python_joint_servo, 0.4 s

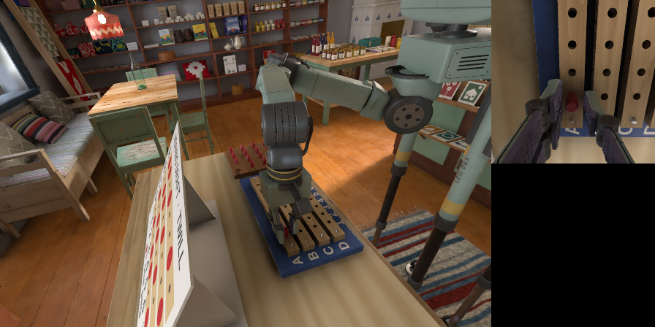R joints 15 109 -86 107 -71 89 -17, 582 308 71, 0 0 -100, -94 -33 0, 23. Torso joints 618. Base. Camera 604 661 472, 11 -83 -54, -99 -6 -11
arm.servo_j([0.257, 1.897, -1.497, 1.864, -1.239, 1.548, -0.294])
arm.gripper.move(0.023)
torso.move(0.618)
base.move(0.000, 0.000, 0.000)

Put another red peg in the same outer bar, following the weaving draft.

arm.servo_j([0.295, 1.924, -1.448, 1.850, -1.199, 1.588, -0.329])
